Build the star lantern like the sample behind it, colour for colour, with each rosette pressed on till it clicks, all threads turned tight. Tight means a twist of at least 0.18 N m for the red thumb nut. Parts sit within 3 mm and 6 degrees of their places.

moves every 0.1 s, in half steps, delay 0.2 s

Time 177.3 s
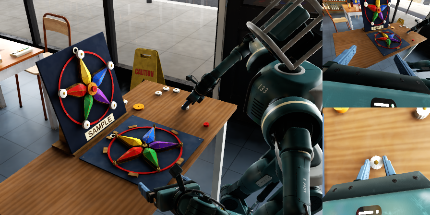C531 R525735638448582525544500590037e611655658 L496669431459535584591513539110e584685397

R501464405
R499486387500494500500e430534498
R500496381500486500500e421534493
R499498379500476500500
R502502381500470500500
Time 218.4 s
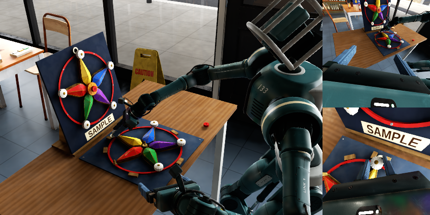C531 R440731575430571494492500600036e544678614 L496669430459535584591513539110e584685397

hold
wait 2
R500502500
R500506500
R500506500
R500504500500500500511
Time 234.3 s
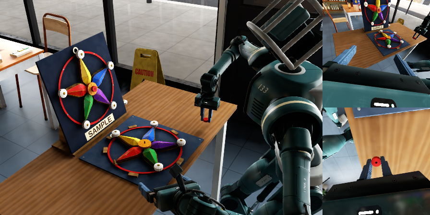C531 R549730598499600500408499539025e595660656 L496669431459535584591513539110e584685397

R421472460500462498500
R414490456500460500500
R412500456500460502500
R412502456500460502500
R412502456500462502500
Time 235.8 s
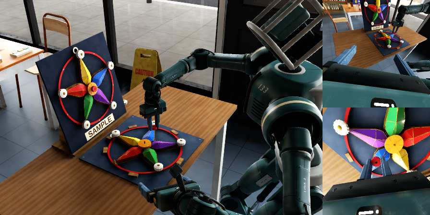C531 R485720566500600500419500441025e542660618 L496669431459535584591513540110e585685397

R465520471500492502500
R486518485
R499510494
R502504500
hold
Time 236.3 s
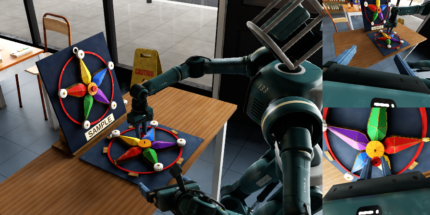C531 R473724558500600500427500431025e535662601 L496669430459535584591513539110e585685397

hold
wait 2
R503502497
R508504492
R513506485
R516508482
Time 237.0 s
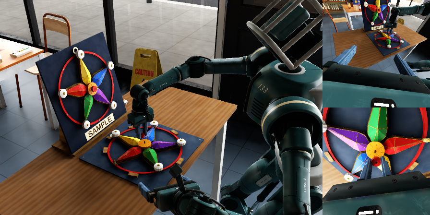C531 R474724557500600500427500432025e535662601 L496669430459535584591513539110e585685397

R513514485
R508518492
R503518497
R500514498
R500510500
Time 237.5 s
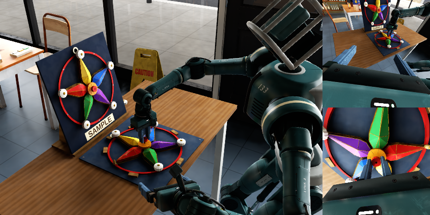C531 R477727554500600500427500432025e535664601 L496669430459535584591513539110e585685397

R500506500
hold
hold
R500502500500526498500
R500502500500556500500
R500502500500584500500
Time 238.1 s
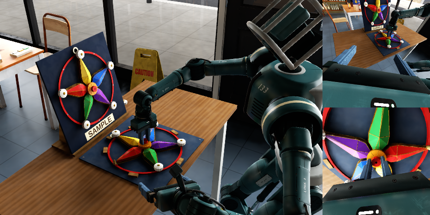C531 R477729554499600500427500432025e535665601 L496669430459535584591513539110e585685397

R500502500500602500500
R500502500500610500500
R500502500500610500500
R500502500500612500500
R500502500500612500500
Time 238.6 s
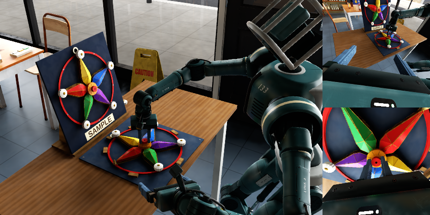C531 R477729554500600500400500499025e535665601 L496669430459535584591513539110e585685397

R500502500500612500500
R500502500500612500500
R500502500500612500500
R502502500500610500500
R502502500500612500500
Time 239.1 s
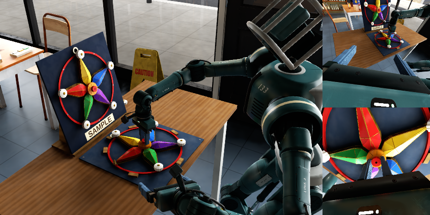C531 R477729554499600500446500584025e535667601 L496669430459535584591513539110e585685397

R502502500500612498500
R500502500500612498500
R500502500500612500500
R500502500500612500500
R500502500500610498500
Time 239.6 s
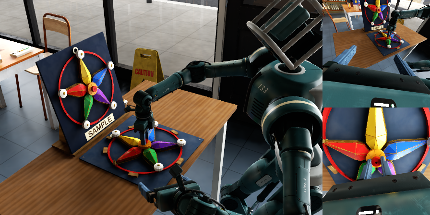C531 R477729554500600500542500591025e536668601 L496669430459535584591513539110e585685397

R500502500500610500500
R500502500500612500500
R500502500500612498500
R500502500500610500500
R500502500500590500500
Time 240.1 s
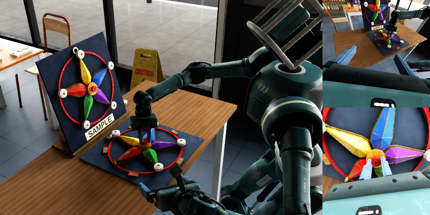C531 R477729554500600500599500513025e536670600 L496669430459535584591513539110e585685397

R500502500500566498500
R500502500500536500500
hold
hold
hold
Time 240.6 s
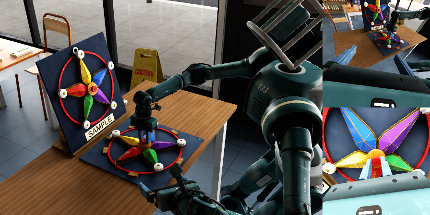C531 R477729554499600500584501446025e536671600 L496669430459535584591513539110e585685397

R500502500500500500510
hold
hold
hold
R500498500500486500500
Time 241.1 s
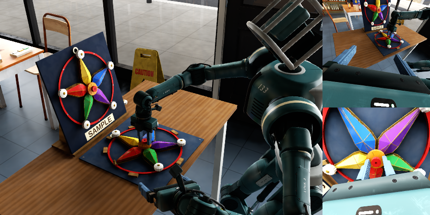C531 R477730554500600500584500445035e536671600 L496669430459535584591513539110e585685397

R500498500500462500500
R500500500500434500500
R498500500500410500500
R498500500500398500500
R500498498500394500500
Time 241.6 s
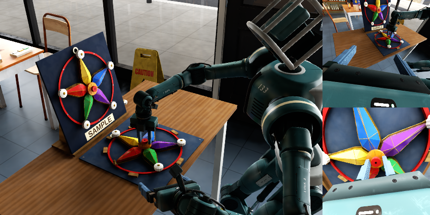C531 R477730554500600500597500477035e536671600 L496669430459535584591513539110e585685397

R502500500500394500500
R500500500500394500500
R500500500500406500500
R500500500500426500500
R500500500500452500500
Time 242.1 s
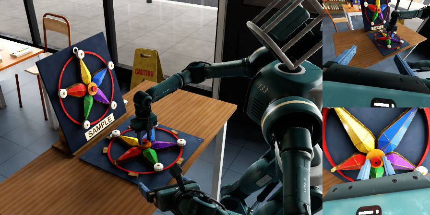C531 R477729554500600500576500565035e536669600 L496669430459535584591513539110e585685397

hold
hold
R500500500500500500500
R500500500500500500481
hold
hold
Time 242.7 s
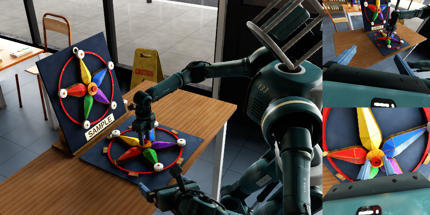C531 R477729554500600500554500584035e536668600 L496669430459535584591513539110e585685397

hold
hold
hold
R500500500500510500500
R500500500500528500500
R500500500500542500500
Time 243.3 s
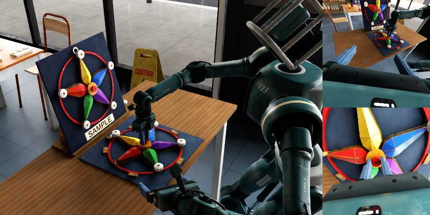C531 R477729554500600500555500584025e536668600 L496669430459535584591513539110e585685397

R500500500500544500500
R500500500500532500500
R500500500500516500500
hold
hold
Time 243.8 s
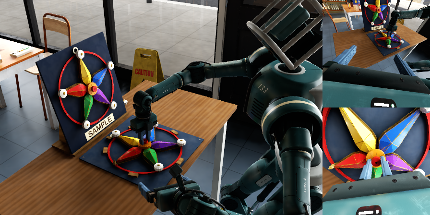C531 R477729554500600500577500563025e536669600 L496669430459535584591513539110e585685397

R500500500500520500500
R500500500500540500500
R500500500500548500500
R500502500500544500500
R500502500500526500500
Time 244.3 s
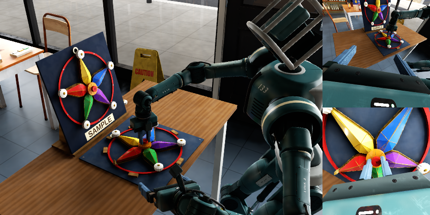C531 R477729554500600500588500547025e536669600 L496669430459535584591513539110e585685397

R500500500500510500500
hold
hold
R500500500500520500500
R500502500500540500500
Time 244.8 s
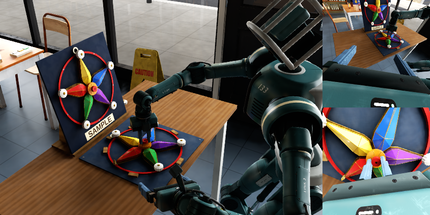C531 R477729554500600500595500532025e536669600 L496669430459535584591513539110e584685397

R500502500500548500500
R500502500500544500500
R500502500500526500500
R500502500500510500500
hold
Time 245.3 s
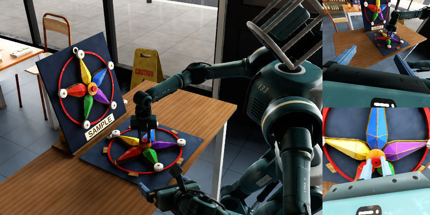C531 R477729554500600500600500500025e536670600 L496669430459535584591513539110e585685397

hold
R500502500500520500500
R500502500500540500500
R500502500500548500500
R500502500500544500500
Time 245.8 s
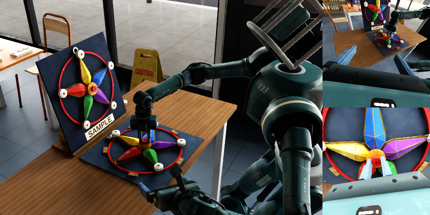C531 R477729554500600500599500488025e536670600 L496669430459535584591513539110e585685397

R500502500500528500500
hold
hold
hold
hold
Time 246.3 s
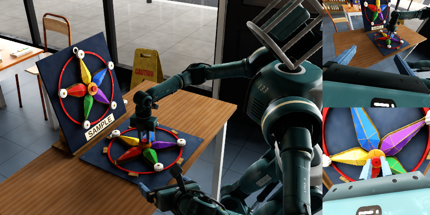C531 R477729554500600500593500464025e536671600 L496669430459535584591513539110e585685397

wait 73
R500502500500500500510
hold
hold
hold
R500498500500486500500
R500498500500460500500
R500498500500434500500
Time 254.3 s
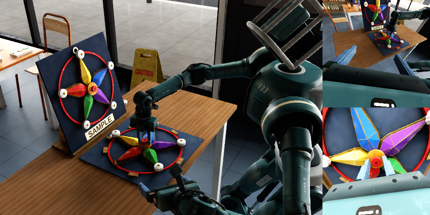C531 R477730554500600500593500464035e536671600 L496669430459535584591513539110e585685397

R500500500500410500500
R500500500500398500500
R500500500500394500500
R500500500498392500500
R500500500498392500500
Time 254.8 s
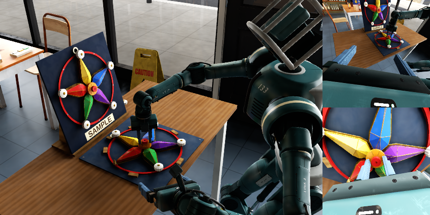C531 R477730554500600500597500526035e536669600 L496669430459535584591513539110e585685397

R500500500500392500500
R500500500500392500500
R500500500500392500500
R500500500500392500500
R500500500500392500500
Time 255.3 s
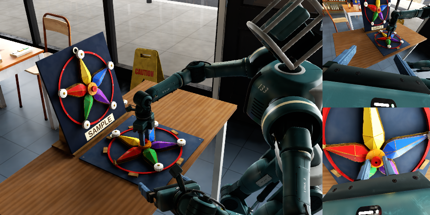C531 R477729554500600500533500594035e536668600 L496669430459535584591513539110e585685397

R500500500500392500500
R498500500498392500500
R500500500498392500500
R500500500500392500500
R500500500500392500500
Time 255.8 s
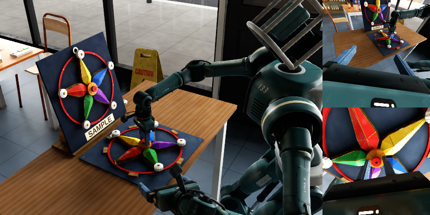C531 R477730554500600500441500581035e535667600 L496669430459535584591513539110e585685397

R500500500500392500500
R500500500500392500500
R500500500500392500500
R500500500498392500500
R500500500498392500500
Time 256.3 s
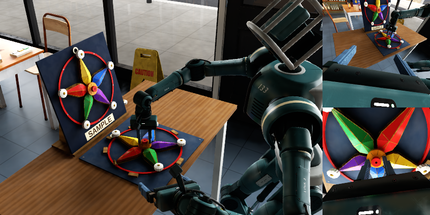C531 R477730554500600500400500497035e535665601 L496669430459535584591513539110e585685397

R500500500500392500500
R500500500500404500500
R500498500500424500500
R500500500500450500500
R500500500
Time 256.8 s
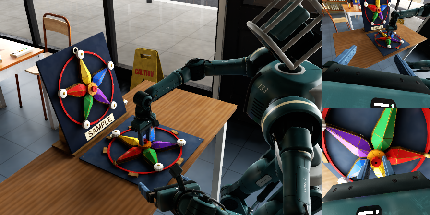C531 R477730554500600500444500417035e535665601 L496669430459535584591513539110e585685397

hold
R500500500500500500500
R500500500500500500481
hold
hold
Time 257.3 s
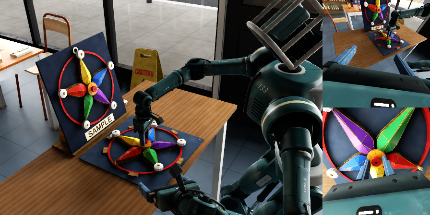C531 R477729554500600500464500407035e535664601 L496669430459535584591513539110e585685397

hold
hold
hold
R500500500500514500500
R500500500500540500500
R500500500500570500500
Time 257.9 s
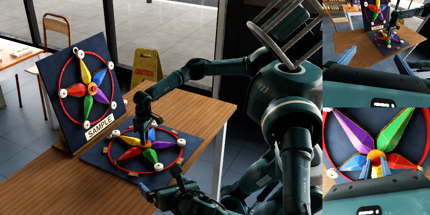C531 R477729554500600500463500407025e535664601 L496669430459535584591513539110e585685397

R500500500500594500500
R500500500500608500500
R500500500500612500500
R500500500500612500500
R500500500500612500500
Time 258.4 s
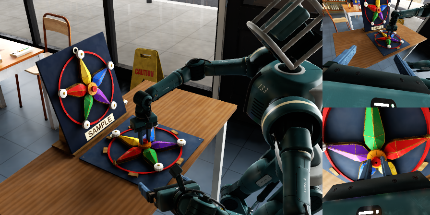C531 R477729554500600500406499466025e535665601 L496669430459535584591513539110e585685397

R500500500500614500500
R500500500500614498500
R500500500500612498500
R500500500500612498500
R500500500500614498500
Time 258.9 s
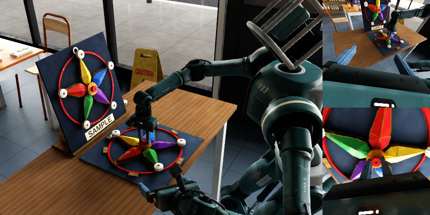C531 R477730554499600500421500562025e535666601 L496669430459535584591513539110e585685397

R500500500500612498500
R500500500500612498500
R500500500500614498500
R500500500500614498500
R500500500500614500500
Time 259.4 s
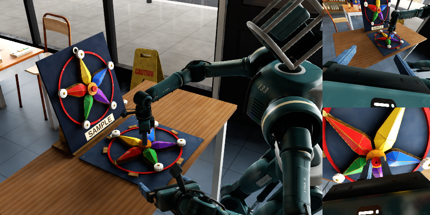C531 R477730554499600500501500600025e535667601 L496669430459535584591513539110e585685397

R500500500500612500500
R500500500500612500500
R500500500500612500500
R500500500500612500500
R500500500500612500500
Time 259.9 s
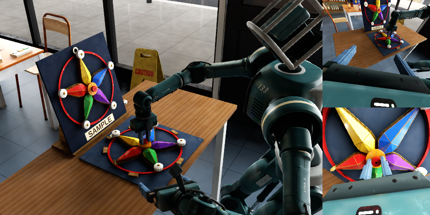C531 R477730554500600500586500552025e536669600 L496669430459535584591513539110e585685397

R500500500500614500500
R500500500500602500500
R500500500500578500500
R500500500500550500500
R500500500500524500500
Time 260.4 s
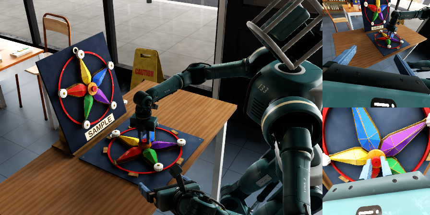C531 R477730554500600500592500460025e536670600 L496669430459535584591513539110e585685397

hold
hold
R500500500500500500510
hold
hold
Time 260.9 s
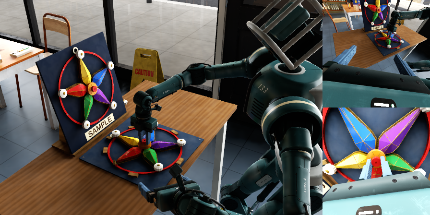C531 R477730554499600500584500446025e536671600 L496669430459535584591513539110e584685397

hold
R500500500500496500500
R500500500500474500500
R500500500500446500500
R500500500500420500500
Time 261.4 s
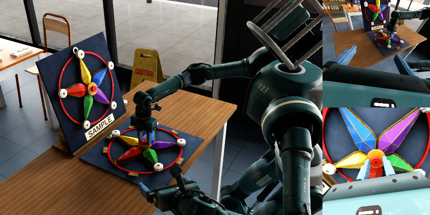C531 R477730554500600500585500448035e536671600 L496669430459535584591513539110e585685397

R500500500500402500500
R500500500500394500500
R500500500500394500500
R500500500500394500500
R500500500500392500500
